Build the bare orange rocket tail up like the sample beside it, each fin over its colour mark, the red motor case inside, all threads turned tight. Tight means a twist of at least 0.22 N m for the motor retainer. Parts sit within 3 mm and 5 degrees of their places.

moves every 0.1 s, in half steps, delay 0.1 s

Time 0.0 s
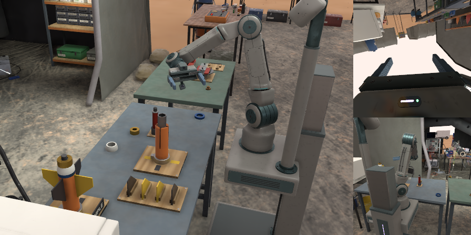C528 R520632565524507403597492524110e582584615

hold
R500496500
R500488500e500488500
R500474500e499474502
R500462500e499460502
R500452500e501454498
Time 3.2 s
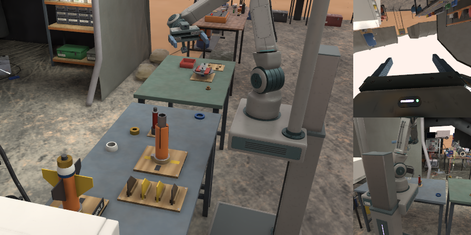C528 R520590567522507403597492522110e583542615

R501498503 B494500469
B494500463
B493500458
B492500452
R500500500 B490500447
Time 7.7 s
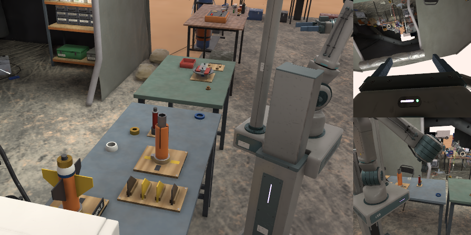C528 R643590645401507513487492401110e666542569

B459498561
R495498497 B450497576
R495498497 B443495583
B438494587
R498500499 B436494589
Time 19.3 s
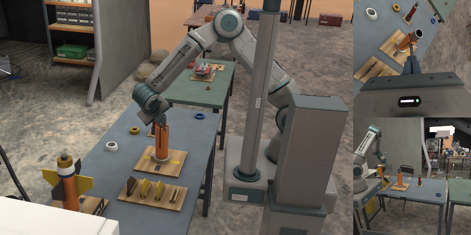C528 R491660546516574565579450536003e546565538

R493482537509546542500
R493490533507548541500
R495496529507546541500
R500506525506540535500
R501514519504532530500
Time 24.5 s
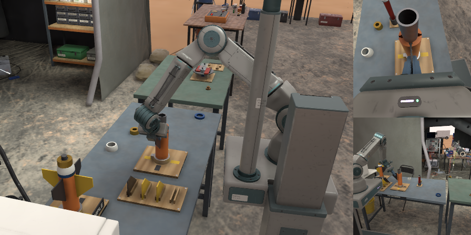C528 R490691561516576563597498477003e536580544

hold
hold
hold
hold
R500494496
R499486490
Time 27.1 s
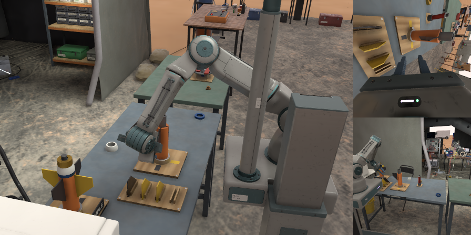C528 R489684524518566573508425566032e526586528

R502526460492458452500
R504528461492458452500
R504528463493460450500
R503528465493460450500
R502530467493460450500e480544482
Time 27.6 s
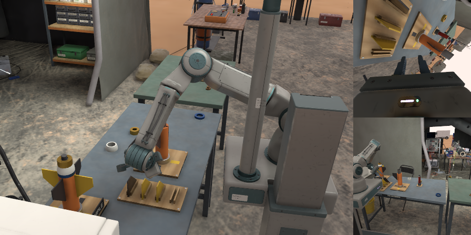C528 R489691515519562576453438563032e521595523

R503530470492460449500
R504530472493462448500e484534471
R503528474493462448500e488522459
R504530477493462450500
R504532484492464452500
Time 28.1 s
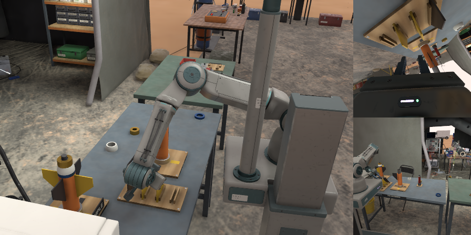C528 R490699507520558579414472542032e516605516

R505534491493472459500
R503534495495478468500
R504530497497486480500
R503522499499492490500
R502512501
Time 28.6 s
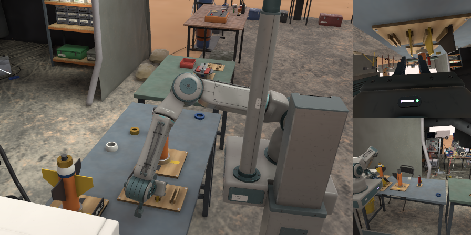C528 R491707505520555581403501523032e514614512

hold
hold
hold
R501504503
R502510505
R503520511
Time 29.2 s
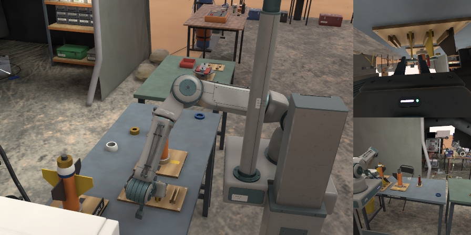C528 R491708506520556581403501523032e514614512

R506528515
R506536517
R507538520
R506532517
R504524514
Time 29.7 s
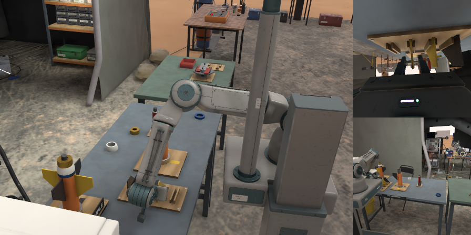C528 R493716510520555581403501523032e513618513

R502514508
R502508505
hold
hold
R500500500499500502468
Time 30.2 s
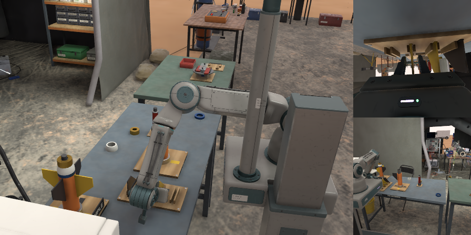C528 R493719511520556581403501523032e513621514

hold
hold
hold
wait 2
R500494500
R503484499498502499500e501492510
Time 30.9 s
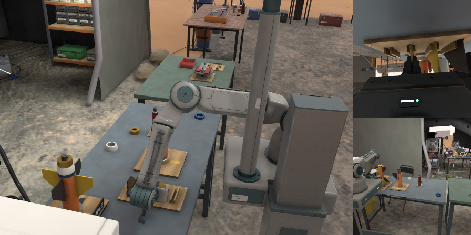C528 R493719511519556581403501523003e513620514

R510470503496504495500e504480521
R520454509491508491500e509462533
R542436512485516482500e518444554
R562422512475524475500e527436575
R567408515466528474500e540428596
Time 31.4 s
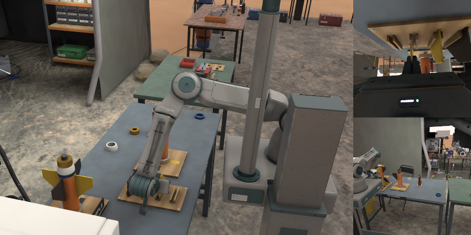C528 R498708513529560574405510529003e516609525

R571398512459534475500
R571390503456538480500
R566386496456540485500
R557388488457540492500e585426591
R545392484457542499500e592434586
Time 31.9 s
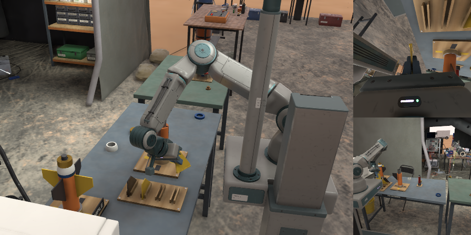C528 R513685515555572541418537545003e529593545

R531400481457544508500e597440577
R518410480460546514500e600446567
R504424484463548521500
R494436490468548525500
R482450499474548531500
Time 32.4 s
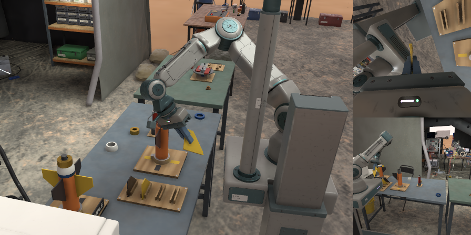C528 R520661511555583492434549558003e553577564

R474462510481548535500
R466476524486548538500
R463486537492548539500e597476527
R465496551498548540500
R466502566503548540500
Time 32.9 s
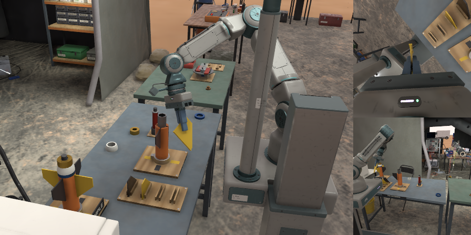C528 R513653514517591461448541575003e578569573

R470508579508548539500
R475512594512550536500
R482514607515552534500
R490514616519552531500
R500512624523554529500
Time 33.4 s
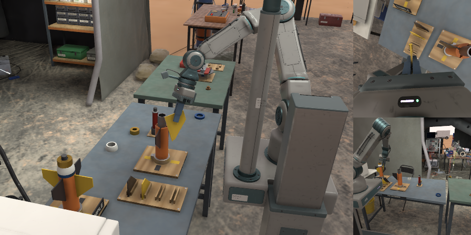C528 R506655535470591471475522594003e599560569

R507512627523554524500
R513512617522548519500
R513512599520540513500
R512514569514528508500
R505514540509518505500
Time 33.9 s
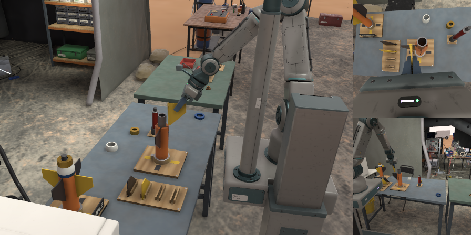C528 R508659565447585505515503599003e601548551

R503514520
R499510506
hold
hold
hold
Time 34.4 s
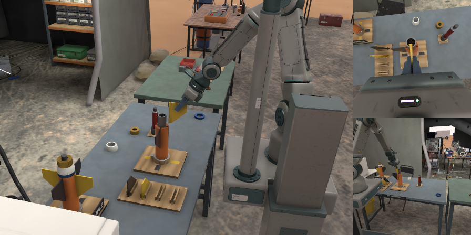C528 R508662570446583512523500597003e595546546

R493506501502500501500
R487512502503500504500
R487516502503500502500
R495514502
R497512501
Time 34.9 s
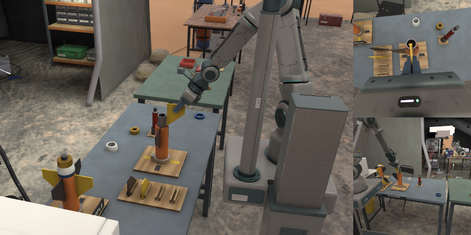C528 R506664570445582514523499597003e591546545

R497512501
R497510501
R498506499
R498504499
R497504496
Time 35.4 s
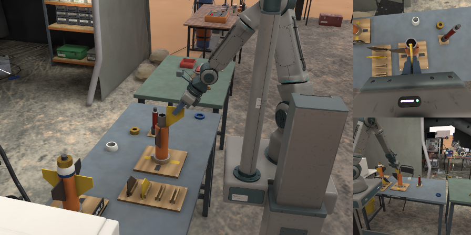C528 R506666570445583514523498597003e587547544

R497504494
R496504491
R496504491
R496504491
R499508497
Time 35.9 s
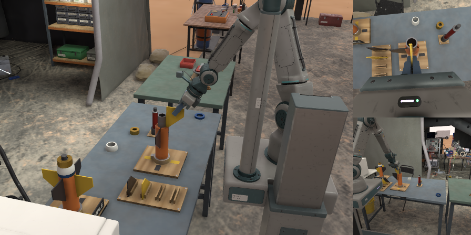C528 R506667570446583515523498597003e585546542

R502512505
hold
R502504505
hold
hold
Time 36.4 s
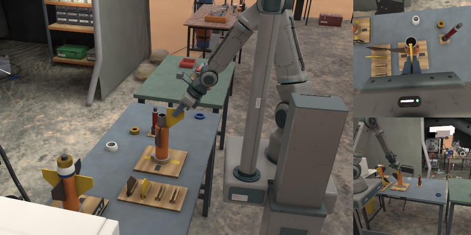C528 R506668570445583514523499597003e585547545

hold
R500504500
R500512500
R500528500
R500542500
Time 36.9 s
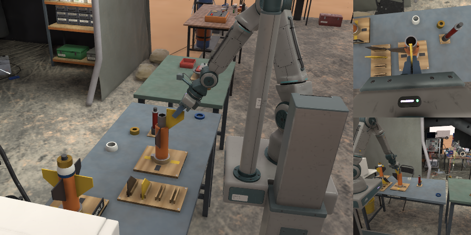C528 R506670570445583514523499597003e584548545

R500556500
R500566500
R500566500
R500558500e444532514
R500542500e458526509
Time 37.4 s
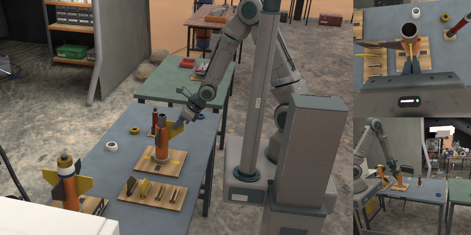C528 R506685570445583514523499597003e571554548

R500530500e473518508
R500518500e487512507
R500508500e492506502
Re497502501
hold
hold
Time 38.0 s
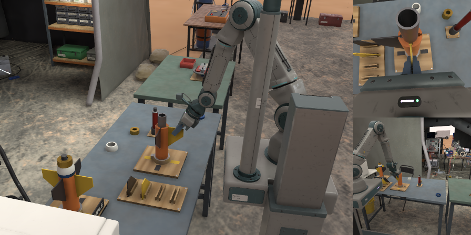C528 R506691570445583514523499597003e564559550

R500502500498500499529
hold
hold
hold
hold
hold
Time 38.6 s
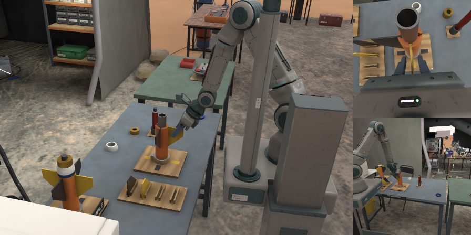C528 R506691570446583513523499597032e565559551

R504492500
R508484498
R519470495
R524458493
R526438494
R523428492501498498500
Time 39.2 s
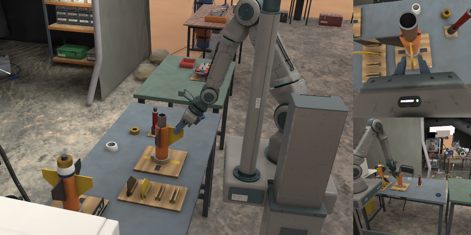C528 R509685569446583513523499597032e570555548

R513432489503492490500
R500448484505486482500
R486474481507478472500
R479498472509472464500
R478520462512466458500
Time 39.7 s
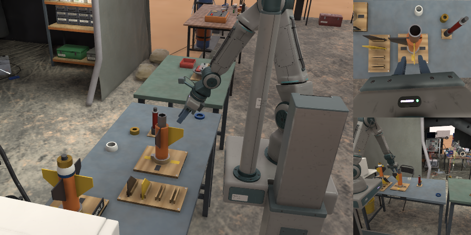C528 R511671566454588512513494599032e585547543

R479532452514462455500e443526516
R485540446516462454500e430532514
R488544448516462454500e420536508
R487546445518462455500e409542499
R485546446521462454500
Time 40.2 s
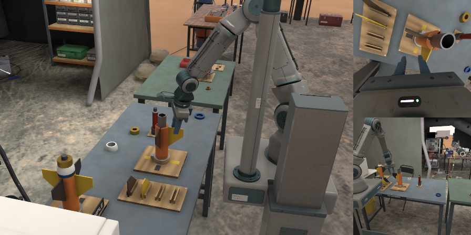C528 R507679555487598515477483596032e571554547

R479544447523464455500
R473542450523464455500
R466540449523464458500
R459538450525464459500
R452534446529464461500
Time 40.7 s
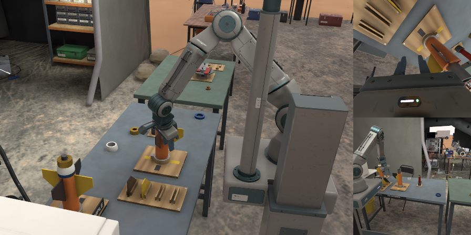C528 R500690542517592534440482578032e545569542

R447532443530466462500
R445532439531466465500
R442532436531466465500
R443534429536464465500
R448538425537464466500
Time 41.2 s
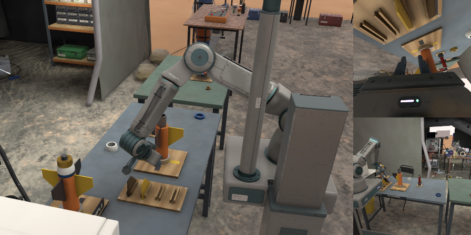C528 R485699525530569566413491548032e518599515

R460538425534468471500
R472536436531472478500
R484528455522480485500
R493520471515486490500
R498508487
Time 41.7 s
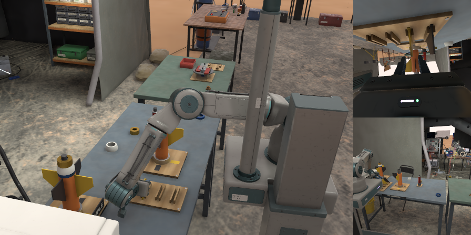C528 R477708510523543587403500526032e514619495

hold
R500500500
hold
hold
R501504503
R501510507
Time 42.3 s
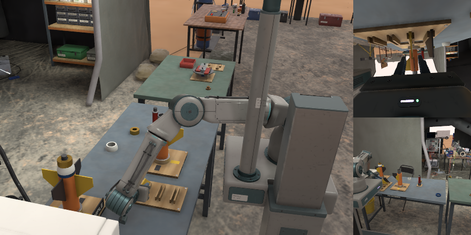C528 R477709508522541589403501523032e514622492

R504520514
R504526518
R506532522
R506534522
R507530520
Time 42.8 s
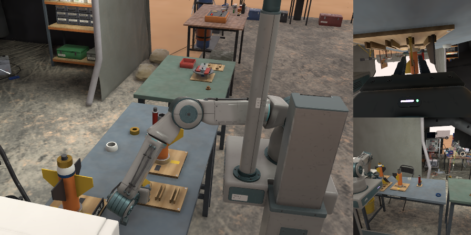C528 R478714512522541589403501523032e513625494

R503522515
R501514510
R502508505
hold
hold
